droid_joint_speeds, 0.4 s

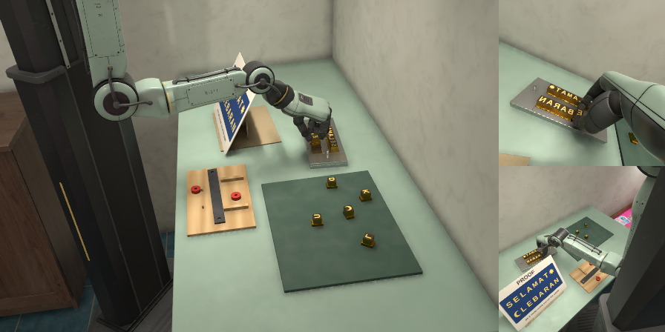R joints -47 -12 103 -8 -48 27, 383 337 50, 0 21 -98, 89 45 9, 5, tips 20 39 149, 21 72 150, 8 55 76, -14 51 67. Torso joints 760. Base. Camera 847 -740 757, -45 70 -56, 87 49 -8

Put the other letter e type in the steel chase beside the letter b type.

[0.02, 0.07, -0.05, 0.07, -0.16, -0.05, 1.00, 0.000, 0.000, 0.000, 0.000, 0.000, 0.000, 0.000, 0.000, 0.000, 0.000, 0.000, 0.000, 0.000, 0.000, 0.000, 0.000]
